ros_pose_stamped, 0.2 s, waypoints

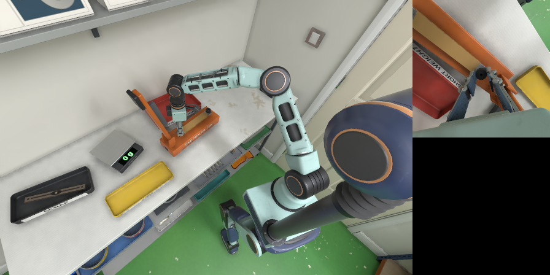R 485 350 107, 1 1 -100, -99 13 -1, 29. Base. Camera -80 453 873, 52 -23 -82, -32 -94 6
pose: {position: {x: 0.4852, y: 0.3504, z: 0.1071}, orientation: {x: -0.659, y: 0.752, z: 0.001, w: 0.007}}
gripper: {position: 0.0290}
base: {forward: 0.0000, left: 0.0000, turn_left: 0.000}

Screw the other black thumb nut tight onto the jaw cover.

pose: {position: {x: 0.4844, y: 0.3496, z: 0.1072}, orientation: {x: -0.462, y: 0.887, z: 0.004, w: 0.006}}
gripper: {position: 0.0250}
base: {forward: 0.0000, left: 0.0001, turn_left: 0.000}
